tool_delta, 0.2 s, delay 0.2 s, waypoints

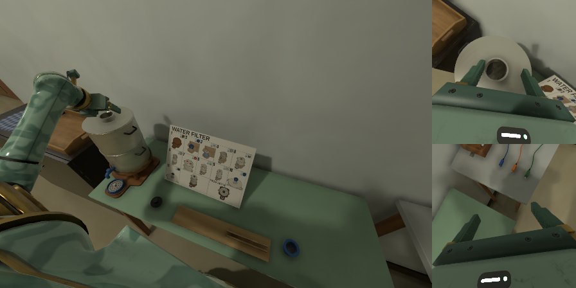R 588 483 -41, 57 80 19, 32 -1 -95, 110. L -438 347 535, -5 75 66, 100 0 7, 78. Base. Head 26 45. Camera 731, 0 71 71, 100 0 0

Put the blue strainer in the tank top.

R500500500 L483591477495499506500 B500500500
